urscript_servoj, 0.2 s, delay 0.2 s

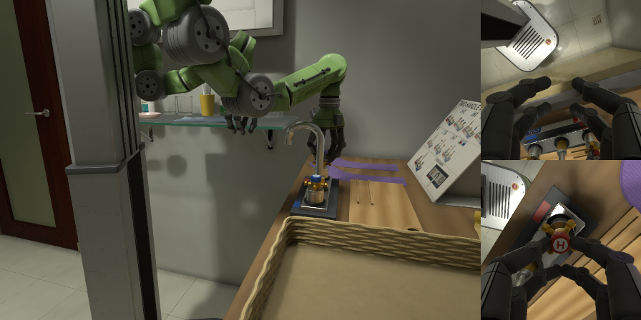R joints -32 18 18 71 129 136 146, 487 63 115, 0 1 -100, 96 27 0, 19, tips 18 -17 147, 18 18 147, -18 6 142, -18 -6 142. L joints -10 -60 56 122 73 -163 -52, 244 171 191, 0 0 -100, 70 71 0, 24, tips 18 20 147, 18 -20 147, -18 -20 147, -18 20 147. Torso joints 840. Base. Camera 155 -793 345, 8 96 -26, 100 -9 -1
servoj([-0.5654, 0.3074, 0.3216, 1.2396, 2.2556, 2.3730, 2.5415]) # right
rq_move(216) # right
set_thumb([0.018, -0.017, 0.147]) # right
set_index([0.018, 0.018, 0.147]) # right
set_middle([-0.018, 0.006, 0.142]) # right
set_ring([-0.018, -0.006, 0.142]) # right
servoj([-0.1705, -1.0473, 0.9767, 2.1272, 1.2798, -2.8466, -0.9010]) # left
rq_move(207) # left
set_thumb([0.018, 0.020, 0.147]) # left
set_index([0.018, -0.020, 0.147]) # left
set_middle([-0.018, -0.020, 0.147]) # left
set_ring([-0.018, 0.020, 0.147]) # left
set_torso([0.840])
set_base([0.000, 0.000, 0.0000])

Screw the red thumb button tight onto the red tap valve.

servoj([-0.5697, 0.3029, 0.2922, 1.2868, 2.2397, 2.3955, 2.8724]) # right
rq_move(246) # right
set_thumb([0.018, -0.005, 0.142]) # right
set_index([0.018, 0.000, 0.140]) # right
set_middle([-0.018, 0.001, 0.140]) # right
set_ring([-0.018, -0.001, 0.140]) # right
servoj([-0.1712, -1.0470, 0.9776, 2.1260, 1.2797, -2.8468, -0.9003]) # left
rq_move(206) # left
set_base([0.000, 0.000, -0.0001])
